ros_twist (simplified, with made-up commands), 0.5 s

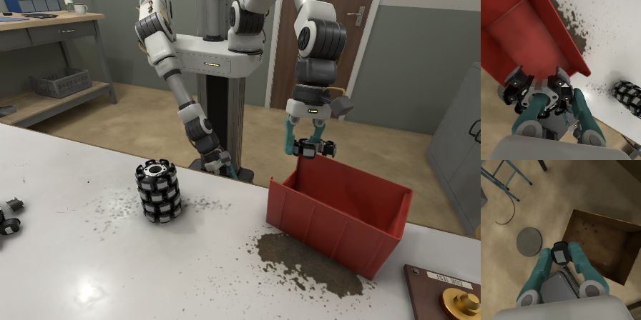R 421 258 667, 10 57 -82, 92 -36 -14, 23. L 563 454 923, 26 2 -96, 37 -93 8, 29. Camera 1009 463 1183, -79 -23 -57, -31 95 4

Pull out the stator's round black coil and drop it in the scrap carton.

right_twist: {linear: {x: 0.002, y: 0.007, z: -0.028}, angular: {x: -0.02, y: -0.06, z: 0.01}}
right_gripper: {position: 0.059}
left_twist: {linear: {x: 0.007, y: 0.020, z: -0.004}, angular: {x: 0.00, y: 0.06, z: 0.12}}
left_gripper: {position: 0.001}
